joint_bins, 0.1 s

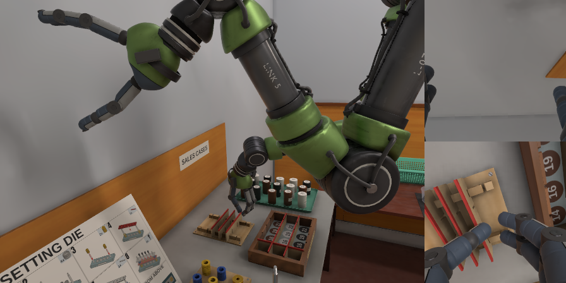R joints -22 7 75 -26 -54 -133, 522 -82 93, -6 1 -100, -97 25 6, 8, tips 0 -13 146, 12 12 147, -12 12 147. L joints 27 14 137 0 -108 0, 559 469 600, 88 46 -13, -11 -6 -99, 126, tips 0 75 145, 12 -74 147, -12 -74 147. Torso joints 813. Base. Camera 201 748 604, 44 -86 -28, -90 -44 -6

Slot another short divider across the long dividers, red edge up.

131 130 122 135 136 115 16 128 128 128 128 128 128 128 128 128 128 128 128 128 128 128 255 128 128 128 128 128 128 128 128 128 128 128 128 128
